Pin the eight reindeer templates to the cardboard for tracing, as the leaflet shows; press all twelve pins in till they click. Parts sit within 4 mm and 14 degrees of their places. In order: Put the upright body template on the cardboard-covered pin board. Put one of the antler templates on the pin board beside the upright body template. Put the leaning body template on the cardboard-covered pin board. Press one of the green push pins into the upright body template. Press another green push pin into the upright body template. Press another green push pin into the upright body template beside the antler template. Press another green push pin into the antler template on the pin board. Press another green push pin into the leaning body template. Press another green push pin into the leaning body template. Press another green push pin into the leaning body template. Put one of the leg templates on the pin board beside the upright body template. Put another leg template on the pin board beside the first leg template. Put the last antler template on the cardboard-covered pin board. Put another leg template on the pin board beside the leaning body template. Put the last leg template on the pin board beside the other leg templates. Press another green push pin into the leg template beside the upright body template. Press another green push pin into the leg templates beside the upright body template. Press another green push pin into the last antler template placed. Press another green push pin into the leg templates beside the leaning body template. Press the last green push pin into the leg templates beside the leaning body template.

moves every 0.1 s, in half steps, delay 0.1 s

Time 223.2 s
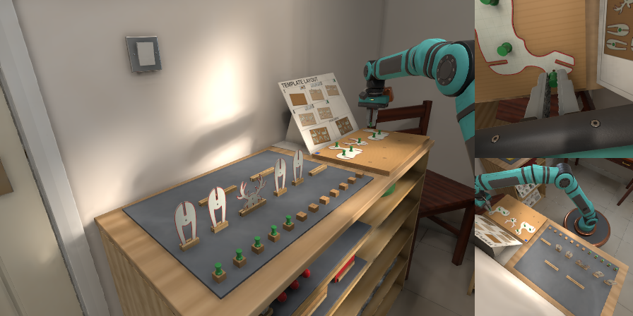C521 R643584547500600500425500566011

R500512498
R500512498
R500512498
R500516498
R500518498
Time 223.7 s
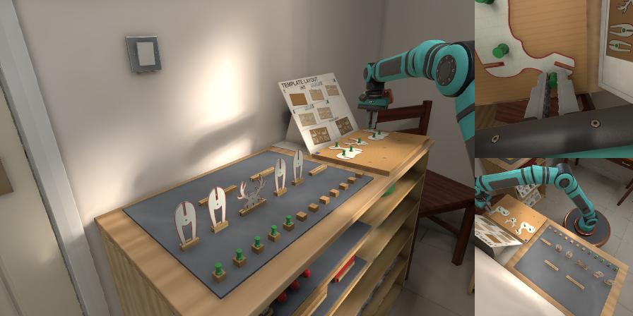C521 R643586547500600500425500566011

R500516498
R500510498
R500504498
hold
hold
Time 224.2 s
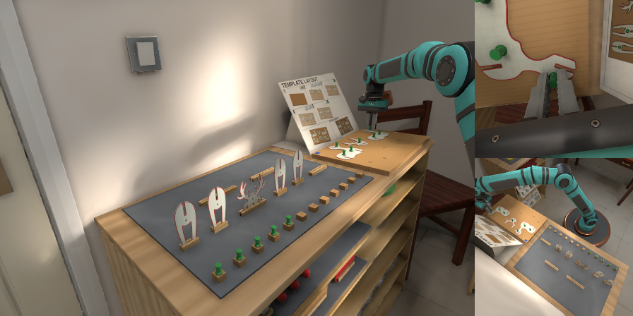C521 R643588547500600500425500566011

R500496498500500500540
R500496498500500500540
R500496498500500500540
R498496496500500500525
hold
hold
